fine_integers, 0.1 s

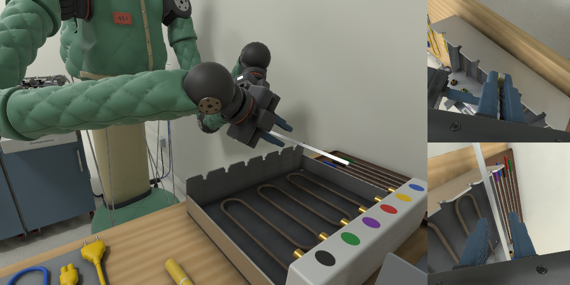R 880 -34 144, 25 81 -53, 8 52 85, 26. L 764 -1 135, 42 -53 -74, 13 84 -53, 5. Camera 1136 -480 326, -67 63 -38, 68 73 2
87981,-3386,14361,2842,25788,14210,2609,76416,-107,13452,-38,25698,-7885,509

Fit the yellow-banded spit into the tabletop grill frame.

88634,-4571,14940,3050,25672,13570,6609,76900,493,12825,-4,25708,-7757,0
